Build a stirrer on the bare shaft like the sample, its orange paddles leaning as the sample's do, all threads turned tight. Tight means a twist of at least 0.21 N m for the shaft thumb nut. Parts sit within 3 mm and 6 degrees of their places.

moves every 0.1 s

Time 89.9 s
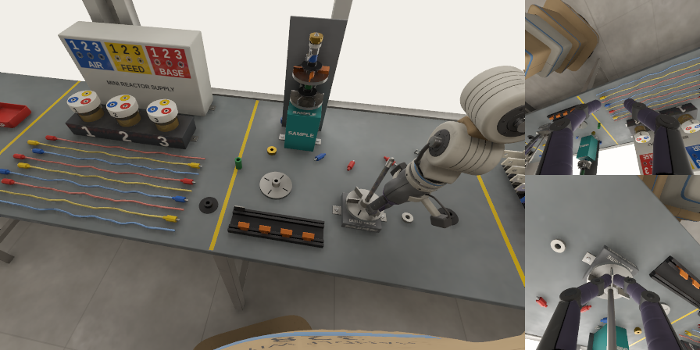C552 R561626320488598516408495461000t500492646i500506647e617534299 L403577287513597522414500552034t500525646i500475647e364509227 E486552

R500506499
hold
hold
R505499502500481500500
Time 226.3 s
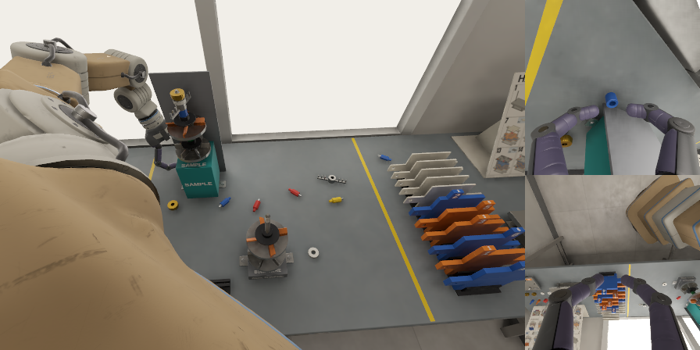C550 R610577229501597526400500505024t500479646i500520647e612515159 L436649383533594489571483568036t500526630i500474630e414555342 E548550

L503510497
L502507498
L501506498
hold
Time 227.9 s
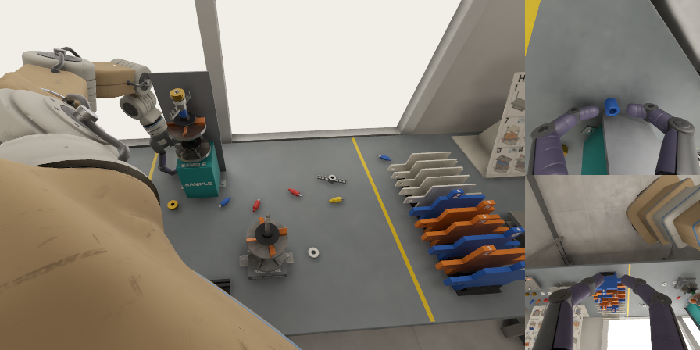C550 R610577229501597526400500505024t500479646i500520647e612515159 L437653382533594489571483568036t500526630i500474630e415558342 E548550

hold
Li500505500
Li500505500
Lt500499500i500505500
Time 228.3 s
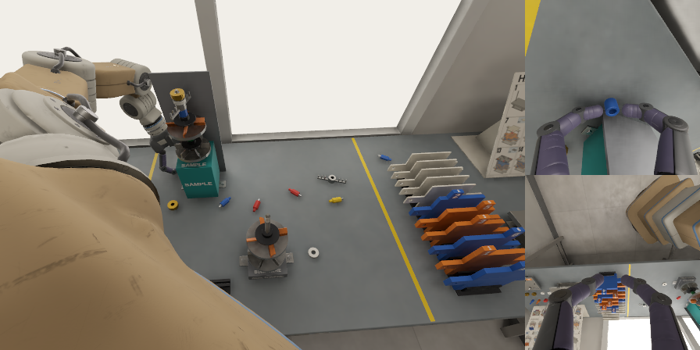C550 R610577229501597526400500505024t500479646i500520647e612515159 L437653382533594489571483568024t500520630i500480630e415558342 E548550

Lt500498500i500505500
Lt500497500i500505500
Lt500497500i500505500
Lt500496500i500505500
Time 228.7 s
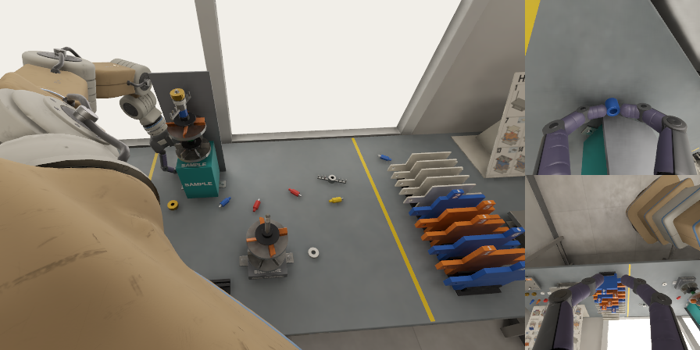C550 R610577229501597526400500505024t500479646i500520647e612515159 L437653382533594489571483568016t500518630i500485631e415558342 E548550

Lt500501500i500501500
Lt500499499i500504498
L500499498t500497498i500507496
L499498498t500495497i500507495
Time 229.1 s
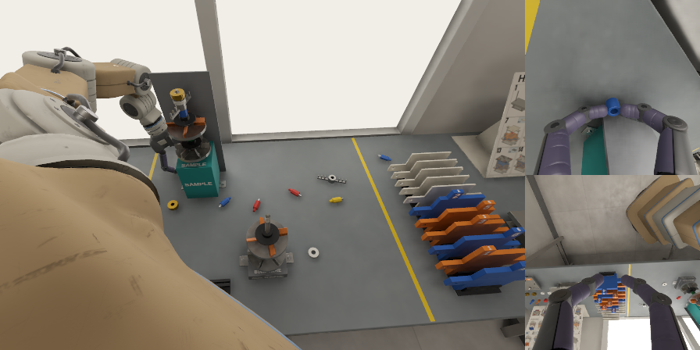C550 R610577229501597526400500505024t500479646i500520647e612515159 L437653382533594489571483568015t500518630i500487630e415558342 E548550

L498493498t500494498i500508496
L495486499
L489481500
L483479500i500508496
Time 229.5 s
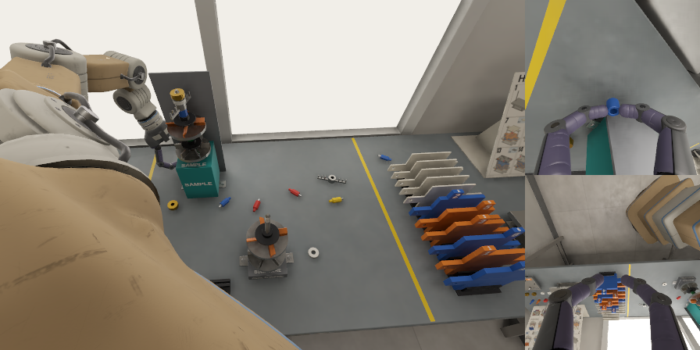C550 R610577229501597526400500505024t500479646i500520647e612515159 L434648382533594489571483568013t500516629i500487630e414555342 E548550

L480480501
L480483502
L488489500
L496495498
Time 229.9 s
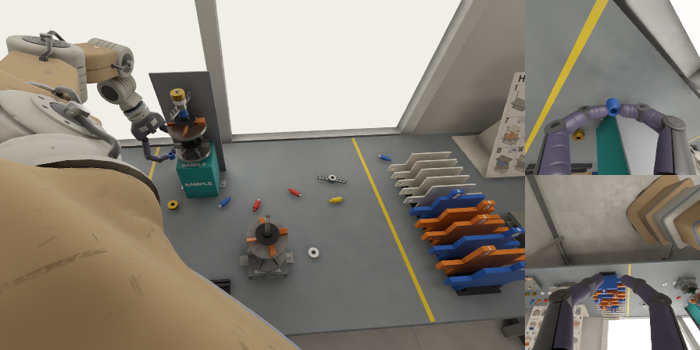C550 R610577229502597526400500505024t500479646i500520647e612515159 L428643384533594489571482568013t500516630i500487630e414553342 E548550

hold
hold
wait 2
L500498498
Le500498501
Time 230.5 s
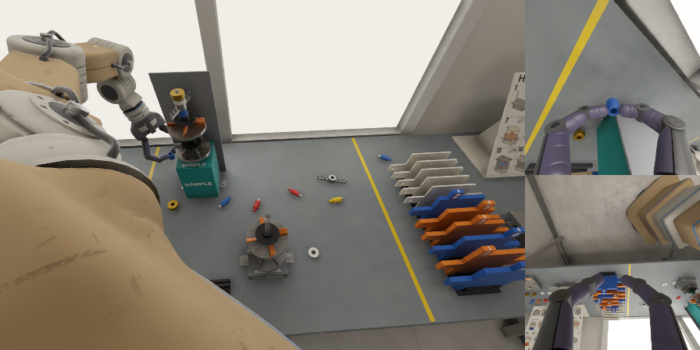C550 R610577229501597526400500505024t500479646i500520647e612515159 L427643384533594489571483568013t500516630i500487630e414553343 E548550

Le498495500
hold
L496500499502499500500e491491496
L492499496504496497500
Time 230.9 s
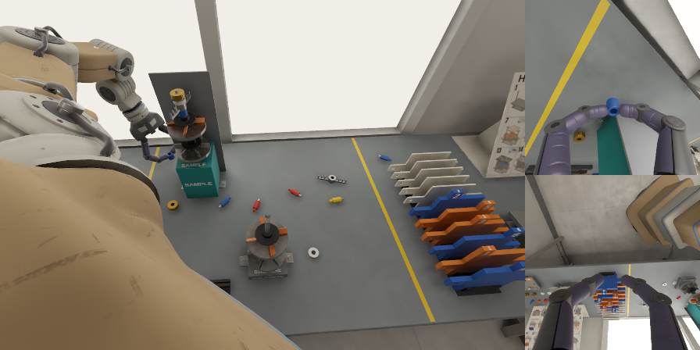C550 R610577229501597526400500505024t500479646i500520647e612515159 L426643384533594491571482568013t500516630i500487630e412550342 E548550

L492496490506493494500
L494493484507492491500
L496492476508491487500
L496492470509491485500
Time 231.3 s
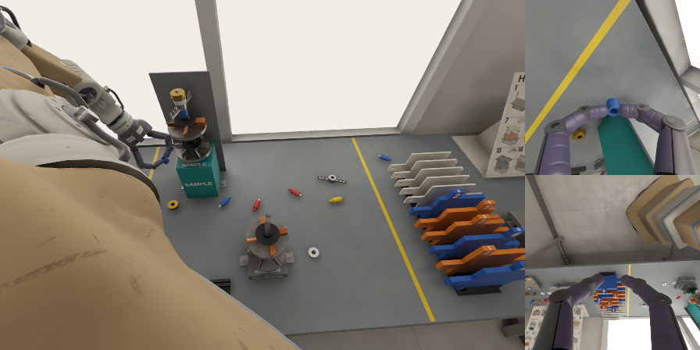C550 R610577229501597526400500505024t500479646i500520647e612515159 L424641377546589504559466573013t500516630i500487630e402536335 E548550

L498493466510493484500e490488488
L501494462511495483500e492501492
L505495458510498483500
L511496457511502484500
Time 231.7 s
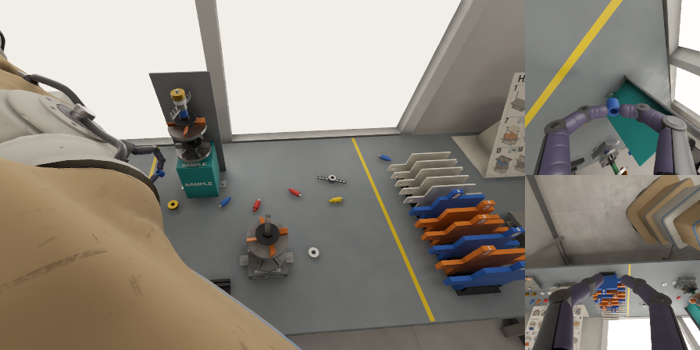C550 R610577230501597526400500505024t500479646i500520647e612515159 L426640362564575519545444570013t500516630i500487630e398535331 E548550

L517497454511505485500
L524498454511507485500
L529499455510509487500e512539507
L534500457508511490500e506526502
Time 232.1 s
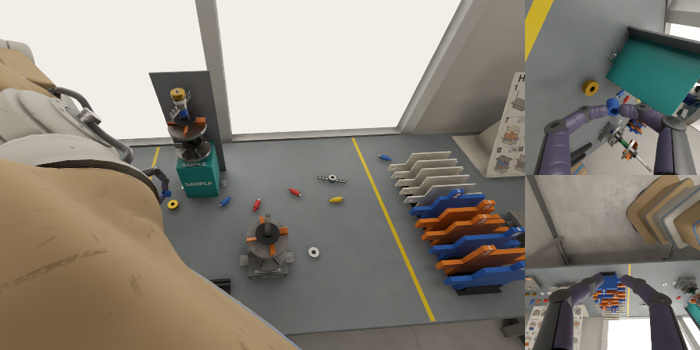C550 R610576230501597526400500505024t500479646i500520647e612514159 L436639343578559520540428556013t500516630i500487630e401548334 E548550

L539502459507511493500e503515500
L543502465507510495500e501507499
L548503471505510498500e502501502
L550502476503509502500
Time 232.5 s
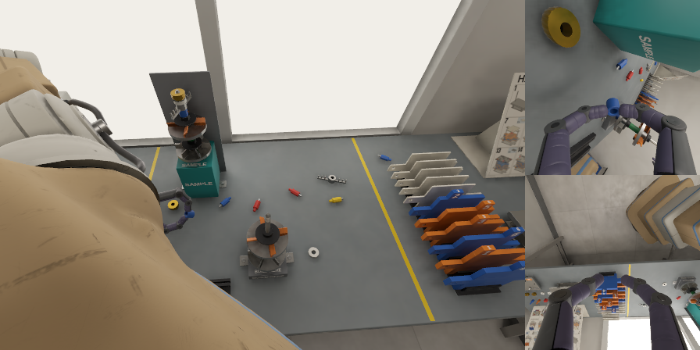C550 R610577230502597526400500505024t500479646i500520647e612515160 L455641330583553514543421544013t500516630i500487630e402552334 E548550

L554501482503508505500
L554500487502506508500
L554498493501504512500
L553495498500503516500
